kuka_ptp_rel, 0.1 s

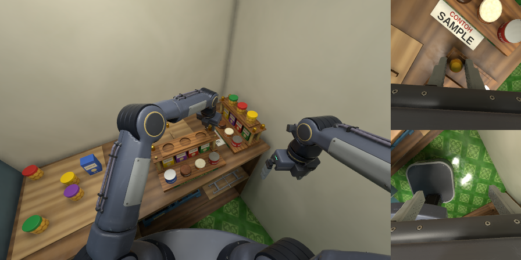R joints -22 -7 -23 120 -25 68 8, 310 -289 232, 0 0 -100, 0 -100 0, 110. L joints -26 62 3 56 -23 58 7, 622 -69 147, 22 -13 -97, -50 -87 0, 31. Torso joints 532. Base. Head 1 46. Camera 53 0 726, 69 1 -73, 1 -100 0

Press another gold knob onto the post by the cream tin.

L: PTP_REL {A1 -0.12, A2 -0.31, A3 0.07, A4 -0.30, A5 0.08, A6 0.62, A7 -0.10}
